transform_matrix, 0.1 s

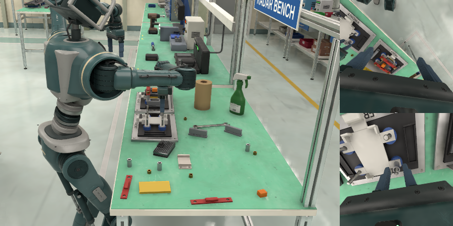R 435 -24 931, 0 0 -100, 53 85 0, 31. L 328 256 1162, 0 0 -100, 0 100 0, 110. Base. Camera -500 -1425 1619, 53 75 -39, 83 -56 3
right matrix: -0.848 0.530 0.000 0.435 0.530 0.848 0.001 -0.024 0.000 0.001 -1.000 0.931; gripper: 0.031
left matrix: -1.000 0.000 0.000 0.328 0.000 1.000 -0.001 0.256 0.000 -0.001 -1.000 1.162; gripper: 0.110
base: 0.000 0.000 0.000

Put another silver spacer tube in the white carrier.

right matrix: -0.848 0.531 0.000 0.435 0.531 0.848 0.001 -0.027 0.001 0.000 -1.000 0.960
